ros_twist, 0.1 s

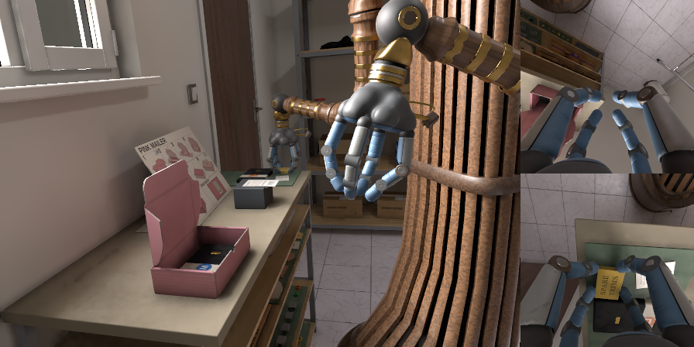R 236 -651 30, 0 0 -100, 95 32 0, 60, tips 0 -35 177, 36 -2 177, 2 44 179, -41 -3 178. L 417 354 241, 31 1 -95, -67 71 -22, 36, tips 0 28 179, 28 0 179, 0 -28 178, -28 0 179. Base. Camera 735 966 454, -22 -94 -25, -96 25 -8

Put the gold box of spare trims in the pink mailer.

right_twist: {linear: {x: -0.012, y: 0.013, z: 0.064}, angular: {x: 0.00, y: 0.00, z: 0.00}}
right_gripper: {position: 0.044}
right_thumb: {thumb_x: 0.000, thumb_y: 0.000, thumb_z: 0.000}
right_index: {index_x: 0.000, index_y: 0.000, index_z: 0.000}
right_middle: {middle_x: 0.000, middle_y: 0.000, middle_z: 0.000}
right_ring: {ring_x: 0.000, ring_y: 0.000, ring_z: 0.000}
left_twist: {linear: {x: 0.000, y: 0.000, z: 0.000}, angular: {x: 0.00, y: 0.00, z: 0.00}}
left_gripper: {position: 0.036}
left_thumb: {thumb_x: 0.000, thumb_y: 0.000, thumb_z: 0.000}
left_index: {index_x: 0.000, index_y: 0.000, index_z: 0.000}
left_middle: {middle_x: 0.000, middle_y: 0.000, middle_z: 0.000}
left_ring: {ring_x: 0.000, ring_y: 0.000, ring_z: 0.000}
cmd_vel: {linear: {x: 0.000, y: 0.000}, angular: {z: 0.00}}
